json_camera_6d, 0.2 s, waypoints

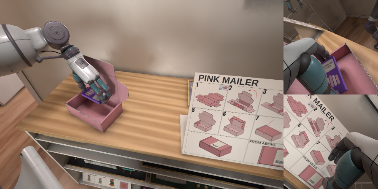R 427 113 332, 21 64 74, 5 -76 65, 51, tips 21 22 153, 30 94 154, 6 94 155. L -211 -5 605, 3 69 72, -86 -35 37, 104, tips 21 3 153, 30 -122 155, 5 -122 154. Base. Head 38 42. Camera 512, 0 -74 -67
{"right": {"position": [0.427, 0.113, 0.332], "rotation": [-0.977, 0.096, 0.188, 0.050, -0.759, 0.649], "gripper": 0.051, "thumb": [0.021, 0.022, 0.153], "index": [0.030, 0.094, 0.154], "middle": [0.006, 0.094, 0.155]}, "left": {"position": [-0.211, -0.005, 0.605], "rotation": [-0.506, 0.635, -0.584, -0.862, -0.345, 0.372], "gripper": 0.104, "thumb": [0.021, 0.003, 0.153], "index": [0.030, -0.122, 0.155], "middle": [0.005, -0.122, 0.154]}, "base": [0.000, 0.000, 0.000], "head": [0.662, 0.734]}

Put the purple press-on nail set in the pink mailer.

{"right": {"position": [0.427, 0.113, 0.332], "rotation": [-0.977, 0.096, 0.188, 0.050, -0.759, 0.649], "gripper": 0.052, "thumb": [0.022, 0.022, 0.153], "index": [0.030, 0.094, 0.154], "middle": [0.006, 0.094, 0.155]}, "left": {"position": [-0.210, 0.016, 0.630], "rotation": [-0.514, 0.632, -0.580, -0.857, -0.350, 0.378], "gripper": 0.089, "thumb": [0.021, -0.009, 0.154], "index": [0.029, -0.113, 0.156], "middle": [0.006, -0.118, 0.154]}, "base": [0.000, 0.000, 0.000], "head": [0.662, 0.734]}
